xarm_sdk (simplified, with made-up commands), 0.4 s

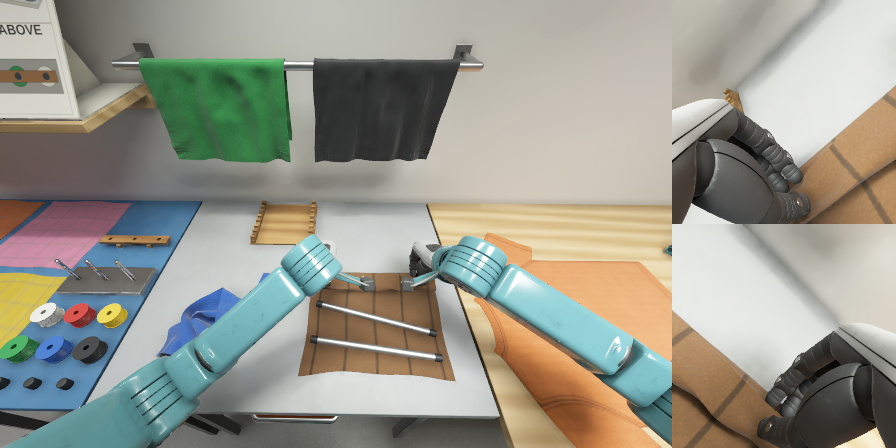R 512 -183 790, 3 0 -100, 100 -1 3, 10, tips 15 34 125, 21 59 125, 4 59 125. L 513 20 789, 2 0 -100, -100 1 -2, 10, tips 15 -34 124, 21 -59 125, 4 -59 126. Base. Head 0 45. Camera 180 0 1289, 71 0 -71, 0 -100 0
right.set_servo_cartesian([511.9, -183.2, 789.6, 178.5, 0.1, 89.4])
right.set_gripper_position(89)
right.move_thumb(14.8, 34.2, 124.6)
right.move_index(21.1, 59.2, 125.3)
right.move_middle(4.2, 59.4, 124.9)
left.set_servo_cartesian([512.6, 19.5, 789.4, -178.8, 0.0, -90.3])
left.set_gripper_position(85)
left.move_thumb(15.2, -34.5, 124.4)
left.move_index(20.6, -58.9, 125.1)
left.move_middle(4.1, -59.3, 125.5)
base.move(0.0, 0.0, 0.0)
head.move(0.1, 45.0)

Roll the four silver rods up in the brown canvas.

right.set_servo_cartesian([528.8, -182.9, 789.0, 178.5, 0.1, 89.4])
right.set_gripper_position(94)
right.move_thumb(15.8, 34.2, 124.6)
right.move_index(21.2, 59.5, 125.8)
right.move_middle(4.2, 59.5, 125.7)
left.set_servo_cartesian([529.3, 19.2, 787.8, -178.8, 0.0, -90.3])
left.set_gripper_position(87)
left.move_thumb(15.1, -34.6, 124.5)
left.move_index(21.6, -59.0, 125.1)
left.move_middle(4.1, -59.5, 125.6)
base.move(-0.1, -0.2, 0.0)
head.move(0.1, 44.9)
